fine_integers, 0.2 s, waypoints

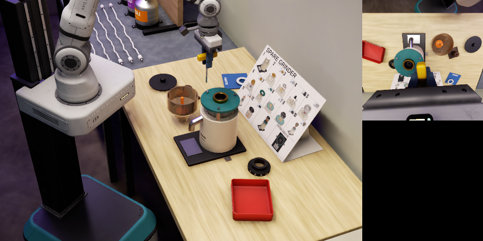R 419 274 333, 0 0 -100, -87 50 0, 16. Base. Camera 1201 -1017 1343, -43 63 -64, 82 57 0
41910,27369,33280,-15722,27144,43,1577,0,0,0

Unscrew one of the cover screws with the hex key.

42890,26830,31780,-13172,28468,36,0,95,0,5
